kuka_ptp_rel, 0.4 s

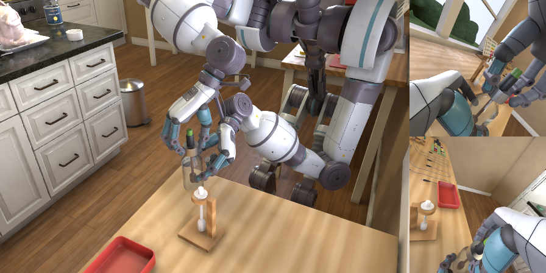R joints 149 32 -118 122 70 -84 122, 668 -73 147, 1 1 -100, 86 -51 0, 40, tips 20 25 153, 30 84 153, 6 87 154. L joints 43 1 -45 125 -46 -90 118, 658 -67 62, 79 -40 -46, -43 -90 4, 32, tips 22 -21 153, 22 -92 154, 9 -56 79. Torso joints 386. Base. Camera 1212 386 636, -67 -50 -54, -59 80 -1

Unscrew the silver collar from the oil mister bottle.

R: PTP_REL {A1 -0.85, A2 -6.98, A3 0.16, A4 -8.44, A5 15.50, A6 -11.20, A7 24.15}
R: GRIP(37.5)
R: SET_thumb({thumb_x 1.0, thumb_y 1.4, thumb_z -0.4})
R: SET_index({index_x -0.6, index_y 1.0, index_z 0.9})
L: PTP_REL {A1 0.06, A2 -0.05, A3 -0.04, A4 0.02, A5 -0.05, A6 -0.06, A7 -0.05}
L: GRIP(17.3)
